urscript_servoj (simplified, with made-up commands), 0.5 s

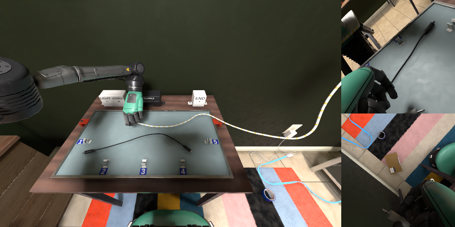R joints 146 77 -98 69 -90 110 -10, 489 -582 362, 82 3 -57, -57 -3 -82, 0, tips 17 35 106, 19 57 107, 6 45 63, -10 43 56, -22 41 51. L joints 106 24 -113 64 -56 106 33, 508 168 31, -1 1 -100, 100 -8 -1, 15, tips 18 -26 106, 17 -67 108, 7 -43 74, -10 -40 66, -21 -39 60. Torso joints 191. Base. Head 0 35. Camera 170 0 430, 69 0 -72, 0 -100 0
right: servoj([2.5476, 1.3372, -1.7030, 1.2077, -1.5777, 1.9158, -0.1786])
right: rq_move(254)
right: set_thumb([0.017, 0.035, 0.106])
right: set_index([0.019, 0.057, 0.107])
right: set_middle([0.006, 0.045, 0.063])
right: set_ring([-0.010, 0.043, 0.056])
right: set_little([-0.022, 0.041, 0.051])
left: servoj([1.8553, 0.4125, -1.9720, 1.1162, -0.9802, 1.8419, 0.5741])
left: rq_move(216)
left: set_thumb([0.018, -0.026, 0.106])
left: set_index([0.017, -0.067, 0.108])
left: set_middle([0.007, -0.043, 0.074])
left: set_ring([-0.010, -0.040, 0.066])
left: set_little([-0.021, -0.039, 0.060])
set_torso([0.191])
set_base([0.000, 0.000, 0.0000])
set_head([0.0021, 0.6144])

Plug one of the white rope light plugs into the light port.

right: servoj([2.5461, 1.3363, -1.7037, 1.2044, -1.5771, 1.9148, -0.1802])
right: set_thumb([0.019, 0.052, 0.099])
right: set_index([0.023, 0.040, 0.093])
right: set_middle([0.006, 0.044, 0.063])
right: set_little([-0.021, 0.041, 0.052])
left: servoj([1.8397, 0.3774, -1.9890, 1.0875, -1.0102, 1.8443, 0.5077])
left: set_middle([0.007, -0.044, 0.073])
left: set_ring([-0.010, -0.040, 0.065])
left: set_little([-0.021, -0.040, 0.059])
set_base([0.000, 0.000, -0.0001])
